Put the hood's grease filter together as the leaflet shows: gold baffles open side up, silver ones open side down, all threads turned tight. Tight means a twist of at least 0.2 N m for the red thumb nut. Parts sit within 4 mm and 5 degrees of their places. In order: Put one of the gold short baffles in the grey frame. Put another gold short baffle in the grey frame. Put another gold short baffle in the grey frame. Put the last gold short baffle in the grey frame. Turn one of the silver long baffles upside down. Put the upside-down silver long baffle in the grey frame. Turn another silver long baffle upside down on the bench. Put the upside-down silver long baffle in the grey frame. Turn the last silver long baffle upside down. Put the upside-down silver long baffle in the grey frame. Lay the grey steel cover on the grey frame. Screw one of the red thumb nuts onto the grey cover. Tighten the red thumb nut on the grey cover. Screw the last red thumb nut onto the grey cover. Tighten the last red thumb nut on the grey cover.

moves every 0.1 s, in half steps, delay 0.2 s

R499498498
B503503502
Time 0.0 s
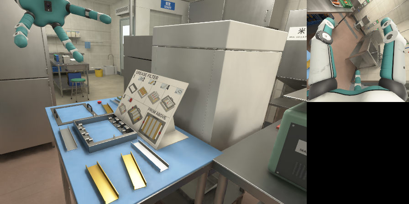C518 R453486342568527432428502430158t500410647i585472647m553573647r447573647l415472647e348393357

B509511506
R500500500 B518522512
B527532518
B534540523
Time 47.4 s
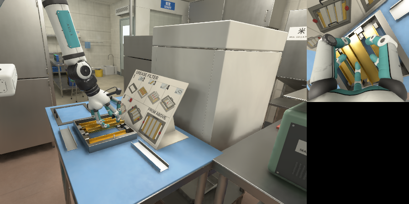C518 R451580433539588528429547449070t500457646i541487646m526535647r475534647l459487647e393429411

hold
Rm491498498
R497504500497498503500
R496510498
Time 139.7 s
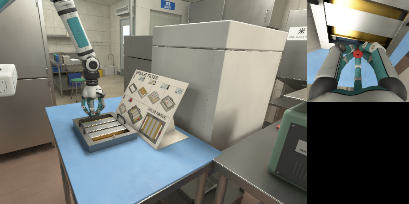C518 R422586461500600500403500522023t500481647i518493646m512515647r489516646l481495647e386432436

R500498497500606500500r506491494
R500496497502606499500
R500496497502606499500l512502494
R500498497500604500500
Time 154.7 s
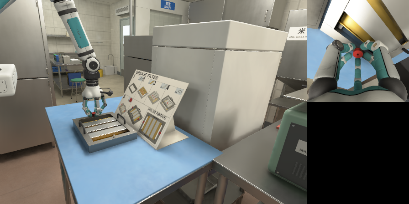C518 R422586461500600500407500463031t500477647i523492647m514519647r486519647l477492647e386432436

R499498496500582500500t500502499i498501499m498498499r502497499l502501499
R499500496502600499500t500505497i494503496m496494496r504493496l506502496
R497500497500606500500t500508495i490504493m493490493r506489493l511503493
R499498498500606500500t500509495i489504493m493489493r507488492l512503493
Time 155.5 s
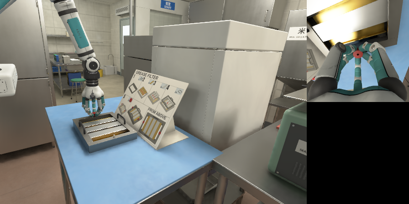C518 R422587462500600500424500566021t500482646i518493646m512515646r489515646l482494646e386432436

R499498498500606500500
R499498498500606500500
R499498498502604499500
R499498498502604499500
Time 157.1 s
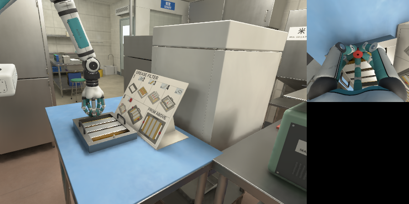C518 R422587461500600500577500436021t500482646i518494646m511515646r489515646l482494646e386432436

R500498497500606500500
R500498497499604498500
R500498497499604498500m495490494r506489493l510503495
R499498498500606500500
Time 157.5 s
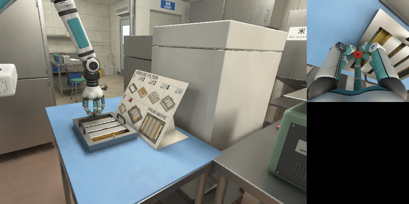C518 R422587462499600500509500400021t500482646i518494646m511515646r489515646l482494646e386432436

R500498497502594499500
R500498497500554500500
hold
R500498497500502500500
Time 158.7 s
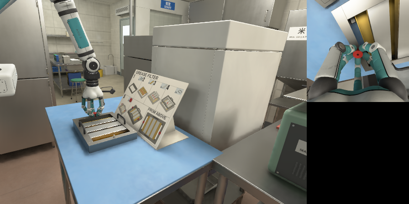C518 R422587461500600500435500424024t500481646i518494646m512516647r488516647l481493646e386432436

R499498496500396500500t500496500i503498500m502503500r498503500l497499500
R499498498500392500500t500494500i505498500m503504500r497504500l495498500
R499498498500392500500
R500498497500392500500t500498500l498499500
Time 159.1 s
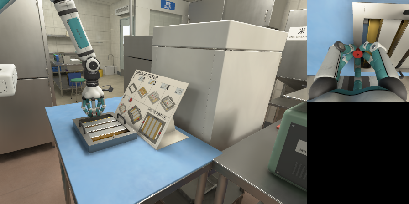C518 R422587461500600500491500400029t500477647i521493646m513518647r487518647l479493646e386432436

R500498497501392502500l499500500
R500500497501392502500
R499500498500392500500
R499498498500392500500
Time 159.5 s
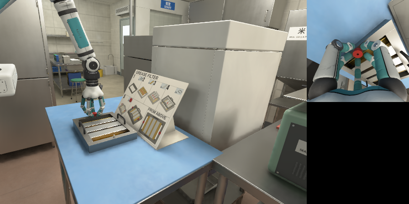C518 R422587461500600500557500418036t500474647i524492646m515521647r485521647l476492646e386432436

R499498498500392500500
R500498497500392500500
R499498496500392500500
R500498497500392500500
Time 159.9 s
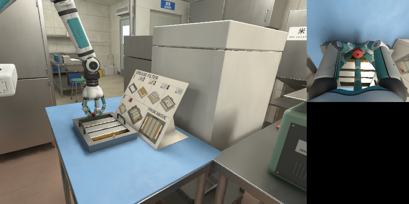C518 R422587462500600500600500494036t500474647i524492647m515521647r484521647l475492646e386432436

R499498498500392500500
R499498498500390500500
R499498498500390500500
R500500497500392500500
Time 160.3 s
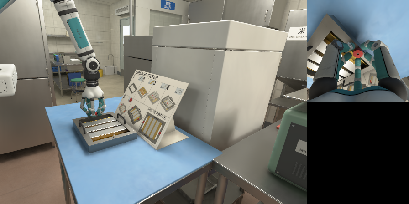C518 R422587461500600500580500560036t500474647i524492647m515521647r484521647l475492646e386432436

R500500497500392500500
R500498497500392500500
R499498498500392500500
R499498498500392500500
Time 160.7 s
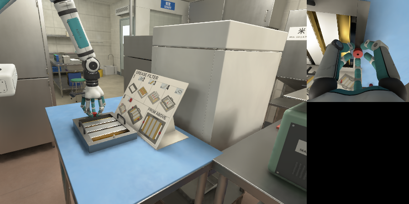C518 R422587461500600500512500599036t500474647i524492647m515521647r484521647l475492646e386432436

R499498498500392500500
R500498497500392500500
R499498496500392500500
R499498496500394500500
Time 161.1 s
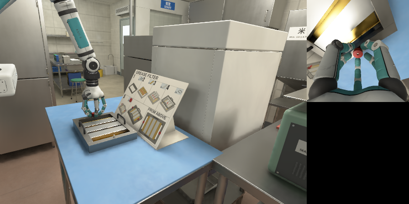C518 R422587462500600500437500577036t500474647i524492647m515521647r484521647l475492646e386432436

R499498498500424500500
R499498498500466500500
hold
hold
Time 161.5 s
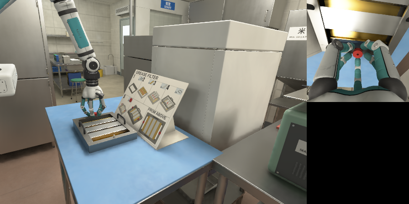C518 R422587461500600500401500515036t500474647i524492647m515521647r484521647l475492646e386432436

Rt500501500i500501500m499499500r501499500
R500500497502504499500t500504500i496502500m497496500r503496500l504501500
Rt500508500i493503500r504495500l507502500
R499498498500510500500t500505500i495501500m497496500r504495500l509503500
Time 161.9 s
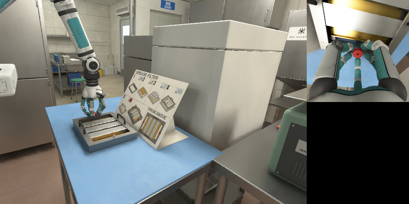C518 R422587461500600500401500514035t500475647i524492647m515521647r485521647l476492646e386432436

R499498498500540500500t500505500i495502500m497495500r504495500l505502500
R499498498500568500500t500501500i495501500m497495500l500500499
R499498496500564500500t500503499i496502498m497497498r502496498l504501498
R500500497500546500500t500507496i491504495m494494495r505492494l510503495
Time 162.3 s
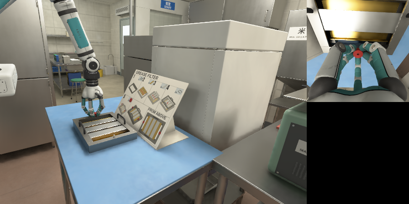C518 R422587462500600500409500541024t500480647i519493648m512516648r489516648l481494647e386432436

R500500497500536500500t500510495i489505493m493491493r507489492l514504493
R499498498500534500500t500507496i491504495m495493495r506491494l511503495
R499498498500532500500r505491495l510502495
R499498498501532502500
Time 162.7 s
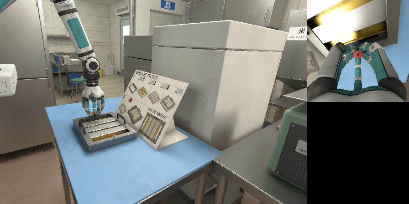C518 R422587461500600500423500564022t500482646i518493647m511515647r489516647l482494646e386432436

R500498497501532502500i491505495
R500498497500532500500
R499498498500532500500
R499498498500532500500
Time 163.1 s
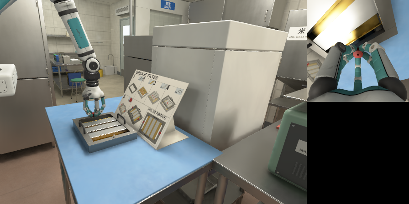C518 R422587461500600500441500581022t500482646i518494647m511516646r489516647l482494646e386432436

R499498498500532500500i490505494m494492495r505490494l510503495
R499498498502538499500i491505495m495493496r504490495
R499498498502560499500
R499498498500496500500
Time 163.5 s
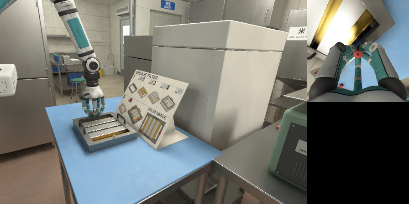C518 R422587461500600500462500593022t500481646i518494646m511515646r489515647l482494646e386432436

Rr505491495
hold
hold
hold
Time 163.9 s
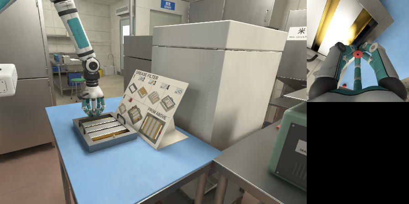C518 R422587461500600500465500594022t500481646i518495646m511516646r488515647l483493646e386432436

R499498498500544500500i491503495m496492496l509505496
R499498498500588500500
R499498498500604500500i490504494r506491494l510504495
R499498498500604500500t500508497i489505494m494491495r506489494l512504494
R499498498501604502500t500509496i488505493m493490494r507488493l513504493
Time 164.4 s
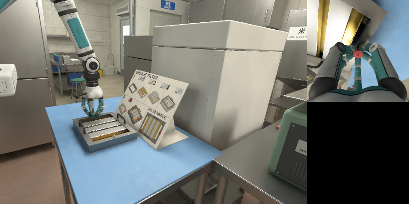C518 R422587461500600500496500600022t500481646i518494646m511515646r489515647l482494647e386432436

R499498498503602500500t500509495i487506492m493489493
R499498498500586500500r507487492l514505492
R499498498500566500500
R499498498500558500500l513505493
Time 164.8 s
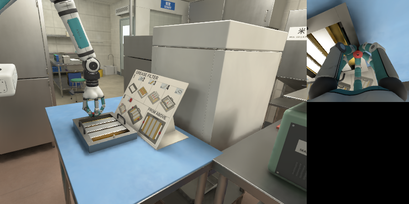C518 R422587461500600500572500570021t500482646i518494646m511515646r489515647l482494646e386432436

R499498498500556500500
R499498498500556500500t500506497i492505495m496493496r505491495l509503495
R499498498502556499500
R499498498502556499500
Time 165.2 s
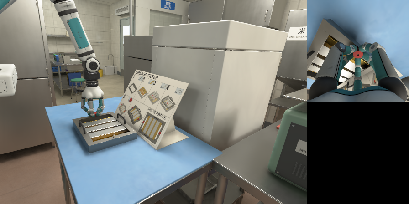C518 R422587461500600500594500533021t500482646i517494646m511515646r489515646l482494646e386432436

R499498498501556502500m495493496r504490495
R499498498501556502500
R500498497500556500500i491505495m494493495r504489494l510502495
R499498498500556500500t500507496i489506494m493492494r505487493l512502494
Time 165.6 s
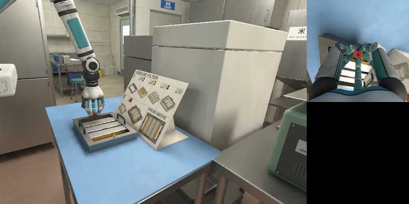C518 R422587461500600500600500497022t500482646i518494646m512515646r489516647l482495646e386432436

R499498498500556500500t500508496i488507493m491491494r505486493l513502494
R499498498500556500500t500509496i487507493
R499498498500556500500l513501494
R499498498500556500500m490491494r504485493l513500494
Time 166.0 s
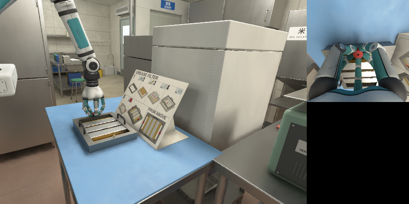C518 R422587461500600500590500457022t500482646i518493646m513515646r490516646l482495646e386432436

R500498497500556500500i488508492m489492493r504484492l513499493
R500498497502558499500i488510492m487493493l514497493
R500498497502556499500i489512493m486495494l515495494
R499498498500542500500
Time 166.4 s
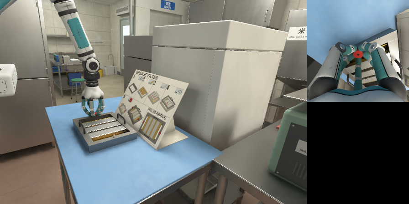C518 R422587461500600500566500425021t500482646i517491646m514513646r490516646l482498646e386432436

R499498498500528500500t500509495i490513493m485496494r503484492l515493493
R500498497500520500500
R499498498500496500500i491514493m484496494l516492493
hold
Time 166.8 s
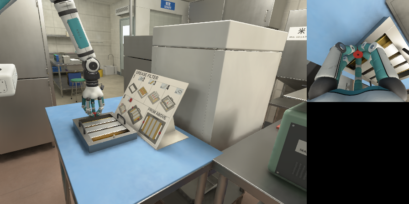C518 R422587462500600500540500408021t500482646i516491646m514513646r491516646l482497646e386432436

hold
Rm484496493r503484492l516494493
hold
R500498497500506500500
R499498496500524500500
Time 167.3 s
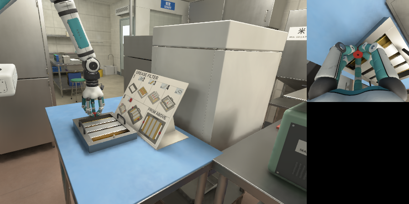C518 R422587462500600500542500409021t500482646i517494646m513513646r490516646l482496646e386432436

R497498497502542499500
R497498497502550499500
R497498497501548502500
R497498497501530502500i491511494r502483492l516499492
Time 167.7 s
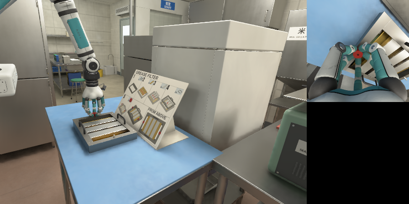C518 R422587462501600500519500402021t500482646i517494646m514513646r490516647l483492647e386432436

R499498496500512500500r501482492l514503492
Ri490507494m488494493l511508493
R497498497i490505494m489493494l510511494
R497498497500504500500
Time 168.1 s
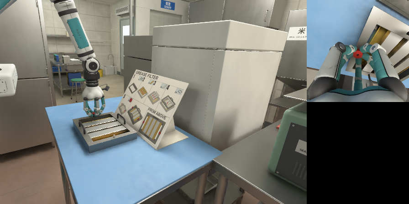C518 R422587462500600500507500400021t500482646i518498646m510516646r491517646l486487646e386432436

R497498497500518500500t501508496i490504495l509512494
R496498495500532500500t501508496l510513493
R496498495500540500500t501508496i490504494m489492493l509513493
R496498495500540500500
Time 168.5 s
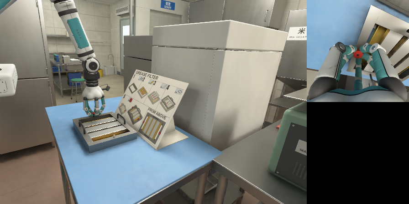C518 R422587462500600500499500400022t500482646i518497646m511515646r491517647l485489646e386432436

R496498495501540502500
R496498495501538502500
R496498495498524501500t501507496m485495493
hold
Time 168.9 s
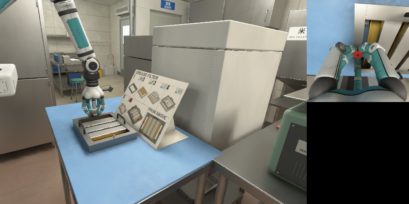C518 R422587462500600501468501405021t500483646i516493646m514513646r489516647l482494646e386432436

R497498497t501507497i493509495m483497493r503482491l513506493
hold
R497498497500504500500
R496498495500522500500
R496498495500542500500
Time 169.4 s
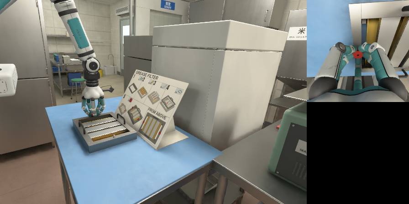C518 R422587462500600500464500407022t500483646i516493645m514513646r489517647l482494646e386432436

R496498495500550500500
R496498495500548500500t501507496i493512494m487493493l514504492
R496500495500532500500t501507496i493513494r507484491l514501493
hold
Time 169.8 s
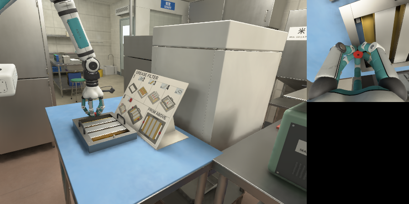C518 R422587462500600500443500418022t500482646i516491646m512516646r487514647l482497646e386432436

hold
Ri491512494m490491494r506486492l514499493
Rt500506497i493509495m493493495r504489494l511500495
Rt500502499i497503498m498498498r501496498l504500498
R499498496500500500500t500499500i500499500m500501500r499500500l499500500
R499498496500498500500m500501500r499500500
R500500497500490500500i501501500m500501500r499500500l499500500
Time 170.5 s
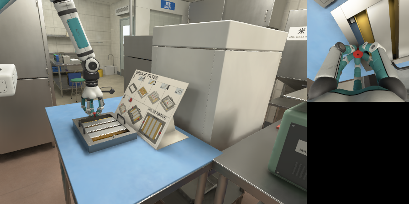C518 R421587461500600500433500426022t500481646i518493646m510517646r488514646l482497646e386432436

R500500497500456500500t500500499i501501500m501501500r499501500
R499498498500418500500t500497500i503500500m502503500r498503500l497499500
R499498498500398500500t500494500i506499500m504504500r497506500l494497500
R500498497500394500500m504503500r498505500l495496499
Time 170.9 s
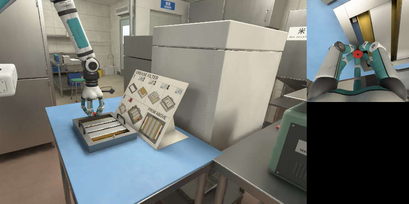C518 R421587461500600500445500417025t500479647i519493646m510518646r487515647l480496647e386432436

R500498497500394500500t500497500m503501500l497497500
R500498497500394500500i501500500
R499498498500418500500m501500500
R499498498501460502500
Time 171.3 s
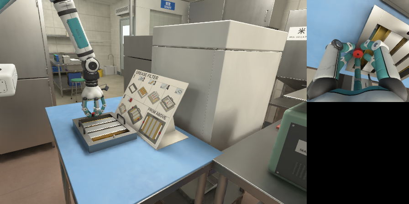C518 R421587461500600500518500402036t500474647i525492646m514521646r485520647l475493646e386432436

hold
hold
R500498497500500500500
Rt500503500i497501500m499498500r502497500l503500500
